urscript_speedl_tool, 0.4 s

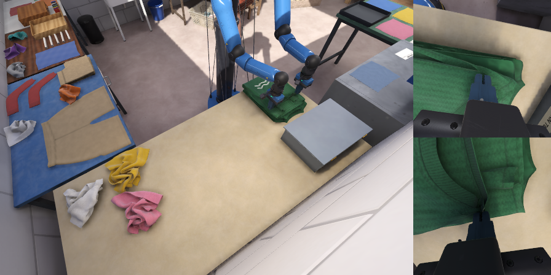R 349 913 768, 0 100 1, 53 1 -85, 3. L 545 913 889, 0 100 0, 53 0 -85, 2. Base. Camera 1792, -5 85 52, 100 6 0

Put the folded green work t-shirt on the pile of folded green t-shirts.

speedl(in_tool([0.008, 0.028, -0.003, 0.00, 0.00, 0.00]), a=5) # right
rq_move(254) # right
speedl(in_tool([0.003, 0.023, -0.001, 0.00, 0.00, 0.00]), a=5) # left
rq_move(248) # left
set_base([0.000, 0.000, 0.000])
